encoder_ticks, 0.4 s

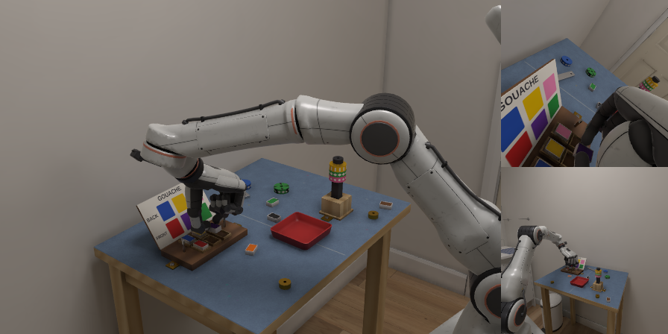R joints -34 34 71 -71 111 81, 635 231 52, 0 -2 -100, 21 -98 2, 5, tips 25 46 155, 26 81 157, 9 64 89, -14 60 79, -31 60 72. Torso joints 340. Camera -341 874 739, 72 -56 -42, -62 -78 -3
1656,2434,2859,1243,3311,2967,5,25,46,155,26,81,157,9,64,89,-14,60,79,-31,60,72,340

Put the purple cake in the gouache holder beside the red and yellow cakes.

1650,2447,2855,1255,3303,2983,0,25,52,152,27,74,154,9,64,89,-14,61,79,-31,60,72,340
